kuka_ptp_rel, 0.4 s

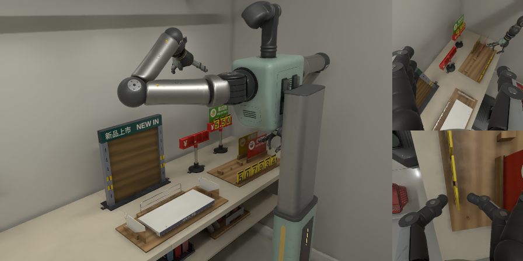R joints 47 98 -104 102 -22 13 99, 260 -511 127, 17 32 -93, 98 -15 13, 30, tips 0 -25 145, 23 101 131, 0 23 146, -23 103 129. L joints 89 63 -40 140 -64 18 -154, 416 70 681, 37 -77 -52, -92 -40 -6, 126, tips 0 76 145, 23 -74 147, 0 -74 147, -23 -74 147. Torso joints 940. Base. Camera -582 1177 898, 62 -71 -33, -76 -65 -2

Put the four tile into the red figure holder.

R: PTP_REL {A1 -0.72, A2 -1.61, A3 -0.89, A4 -1.56, A5 1.71, A6 0.08, A7 0.15}
R: GRIP(30.3)
L: PTP_REL {A1 0.03, A2 0.00, A3 0.01, A4 0.04, A5 0.00, A6 0.00, A7 0.06}
